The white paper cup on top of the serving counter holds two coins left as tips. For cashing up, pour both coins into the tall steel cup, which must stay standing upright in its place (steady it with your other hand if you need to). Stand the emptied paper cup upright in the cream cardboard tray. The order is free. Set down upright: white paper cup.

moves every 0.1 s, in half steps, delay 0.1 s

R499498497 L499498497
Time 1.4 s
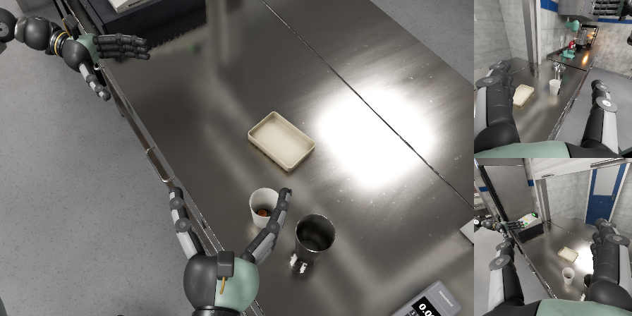C560 R495626306508506599600503491126t500425645i523574647m500574647r477574647e505663174 L433667404590507457457501410126t500576645i523426647m500426647r477426647e319675375

L512504488
L530516476502500501500
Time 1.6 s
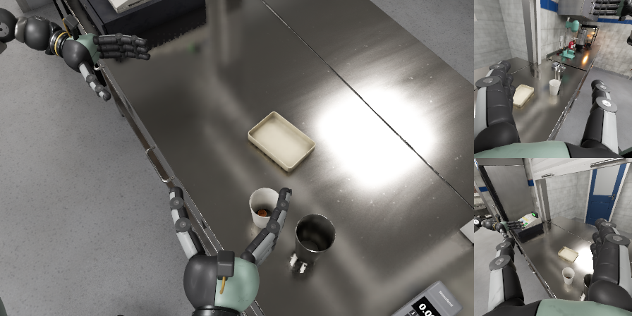C560 R495626306508507599600503491126t500425645i523574647m500574647r477574647e505663174 L435667403590508457457501410126t500576645i523426647m500426647r477426647e320676375

R499500495 L547528463501498505500
L561536455503496511500
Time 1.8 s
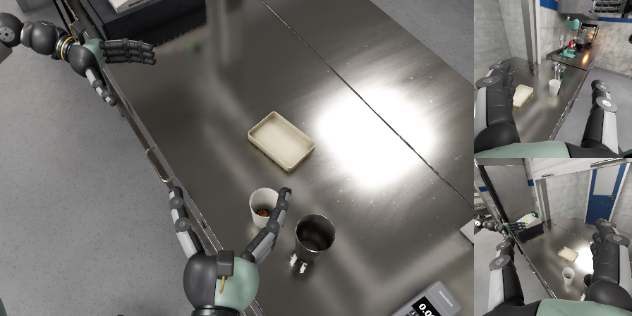C560 R495626306508507599600503491126t500425645i523574647m500574647r477574647e505663174 L440671400590509457457501410126t500576645i523426647m500426647r477426647e321678374

L570542448505494515500
L572548445506492517500
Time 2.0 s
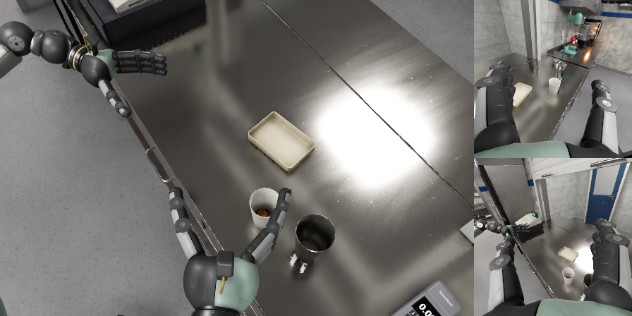C560 R495626306508507599600503491126t500425645i523574647m500574647r477574647e505663174 L448676395590515459459500409126t500576645i523426647m500426647r477426647e324680375

L570552444506490517500
L572554445508490518500e531506514
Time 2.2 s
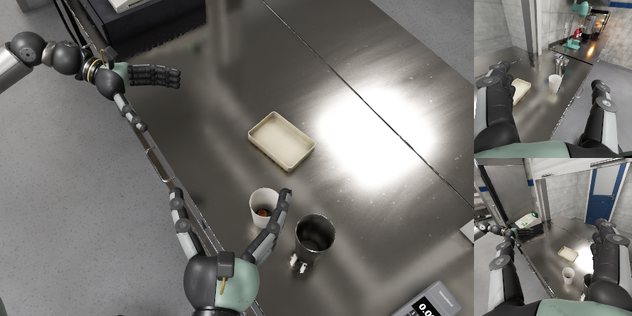C560 R495626306508507599600503491126t500425645i523574647m500574647r477574647e505663174 L456682389590522463462499408126t500576645i523426647m500426647r477426647e326682376

L571556446507490520500
R499498497 L570558448507490520500
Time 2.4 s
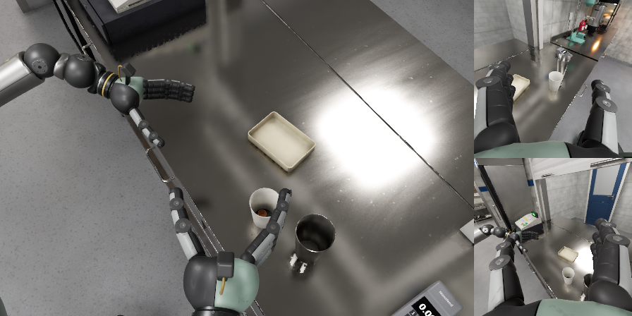C560 R495626306508507599600503491126t500425645i523574647m500574647r477574647e505663174 L464688383590529467465499406126t500576645i523426647m500426647r477426647e331682377

L570560448506492517500
L570562448508492518500
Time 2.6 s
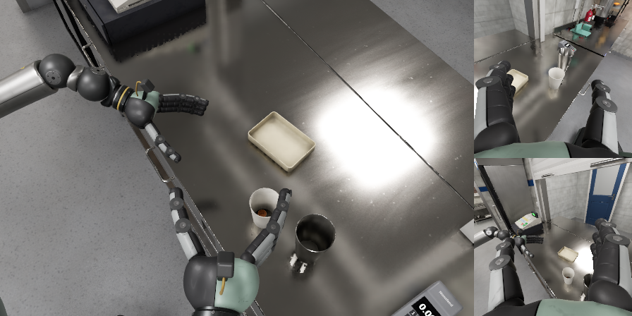C560 R495626306508507599600503491126t500425645i523574647m500574647r477574647e505663174 L471695378588536470468499405126t500576645i523426647m500426647r477426647e337685378

L569564450507490520500
L565562452507490520500
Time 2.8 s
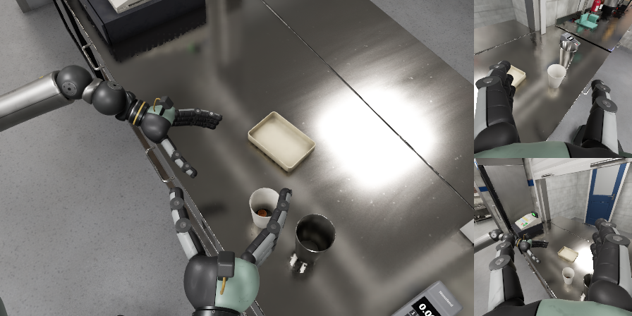C560 R495626306508507599600503491126t500425645i523574647m500574647r477574647e505663174 L479703373586543474472499404126t500576645i523426647m500426647r477426647e345689379

L563564451506492517500
L564568454506492517500
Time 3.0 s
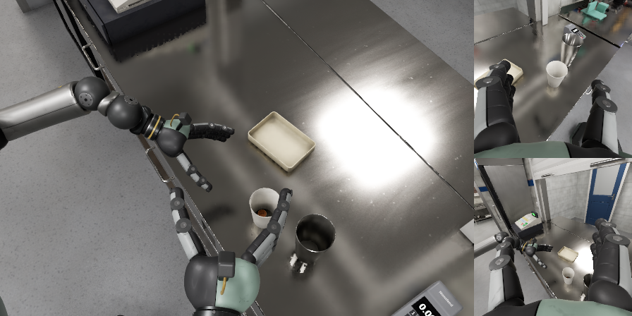C560 R495626306508507599600503491126t500425645i523574647m500574647r477574647e505663174 L488712367583551479476499403126t500576645i523426647m500426647r477426647e354693377

L561568459505494515500
L555564465504496509500
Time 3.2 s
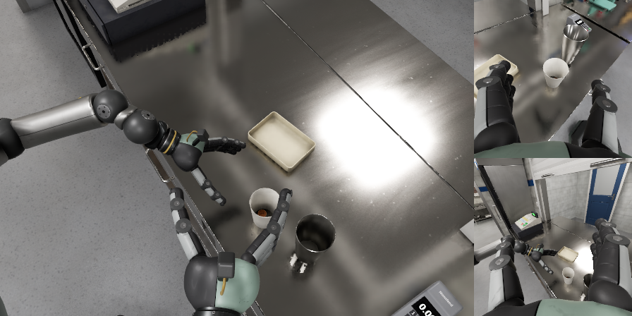C560 R495626306508507599600503491126t500425645i523574647m500574647r477574647e505663174 L494718364581555481477500403126t500576645i523426647m500426647r477426647e363697375

L548558470503496506500
L536546477
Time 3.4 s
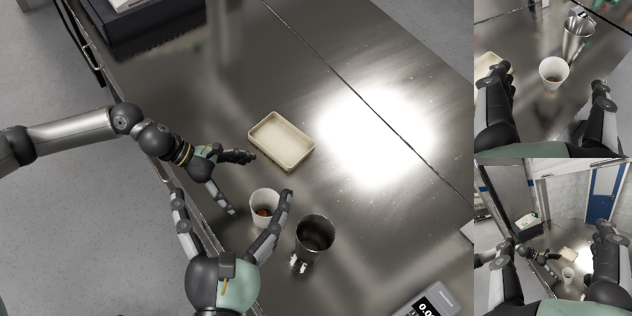C560 R496626306508507599600503491126t500425645i523574647m500574647r477574647e505663174 L499725361580557482479500402126t500576645i523426647m500426647r477426647e368700372

L520528486
L506510494
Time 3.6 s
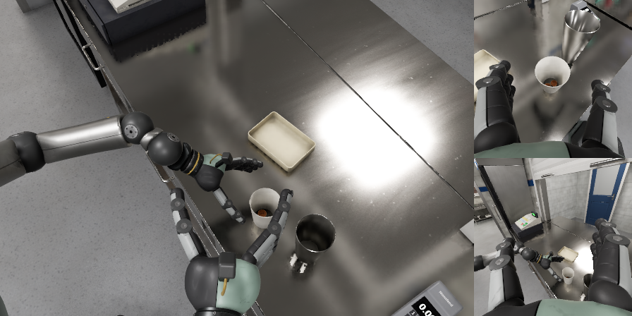C560 R496626306508507599600503491126t500425645i523574647m500574647r477574647e505663174 L502729359580558483479500402126t500576645i523426647m500426647r477426647e371702370

hold
L497498501
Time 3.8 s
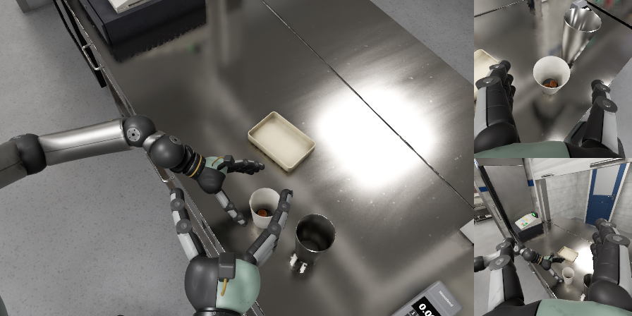C560 R495626306508506599600503491126t500425645i523574647m500574647r477574647e505663174 L502729359580558483479500402126t500576645i523426647m500426647r477426647e371702370

hold
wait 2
L496496500
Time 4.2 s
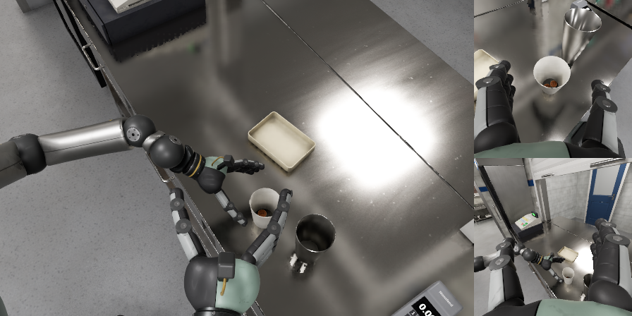C560 R496626306508506599600503491126t500425645i523574647m500574647r477574647e505663174 L503729359580558483479500402126t500576645i523426647m500426647r477426647e371702370

hold
hold
